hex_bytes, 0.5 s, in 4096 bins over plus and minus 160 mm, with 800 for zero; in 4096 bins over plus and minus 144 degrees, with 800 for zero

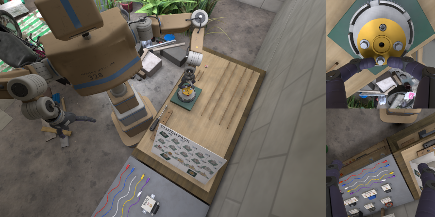R -412 687 197, 0 100 0, 87 0 49, 126, tips 0 -74 146, 0 74 147. L 129 1004 587, -1 100 0, -94 0 -34, 17, tips 0 18 131, 0 -16 132. Base. Camera 1961, -4 92 39, 100 4 0

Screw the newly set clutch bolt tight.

8008018008008008000008008008008008008007EF7FF7F27FE8044A2DDF800800800800800800800800800
